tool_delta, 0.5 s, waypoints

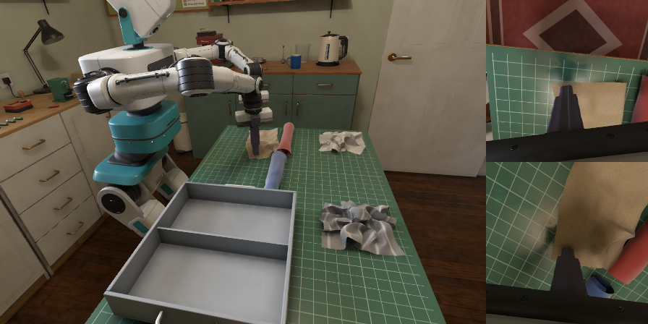R 25 487 922, 2 100 1, 99 -2 16, 0. L 30 487 1160, 0 100 0, 100 0 2, 0. Base. Camera 508, -3 50 87, 100 5 0

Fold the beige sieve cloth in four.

R501507497501524502541 L497509496502476508542 B500500500
